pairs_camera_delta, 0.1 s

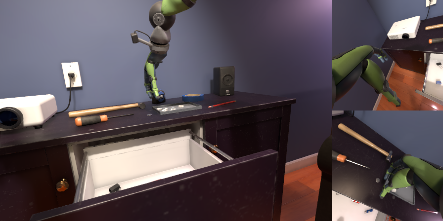R -41 -57 632, 10 99 12, -36 -8 93, 41, tips 15 13 147, 23 68 143, 6 71 143. L -253 -114 172, 7 97 23, 90 4 -43, 118, tips 15 27 141, 23 -110 144, 6 -110 144. Camera 965, -7 -97 -23

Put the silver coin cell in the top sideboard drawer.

R: position x=-9 y=+25 z=+19 rotation rx=+0.3 ry=+1.4 rz=+0.1 grip=+5 thumb thumb_x=-1 thumb_y=-4 thumb_z=-1 index index_x=+0 index_y=+3 index_z=+1 middle middle_x=+0 middle_y=+2 middle_z=+0 | L: position x=+0 y=+0 z=+0
